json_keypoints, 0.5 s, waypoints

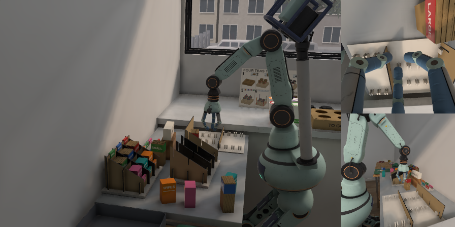R 313 -76 138, 1 1 -100, 70 -71 0, 25, tips 0 -20 146, 18 10 147, -17 10 147. Base. Camera 451 1712 750, 4 -96 -29, -100 -5 1
{"arm": {"points": [312.2, -77.3, 258.0, 297.6, -60.0, 138.0, 328.9, -91.8, 137.9], "thumb": [0.0, -20.5, 146.4], "index": [17.7, 10.2, 146.7], "middle": [-17.4, 10.0, 146.5]}, "base": [0.0, 0.0, 0.000]}

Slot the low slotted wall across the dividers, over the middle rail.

{"arm": {"points": [251.1, -214.2, 211.0, 229.5, -209.9, 90.9, 273.5, -218.7, 91.1], "thumb": [0.0, -20.6, 146.4], "index": [17.3, 10.5, 146.8], "middle": [-17.9, 10.6, 146.4]}}
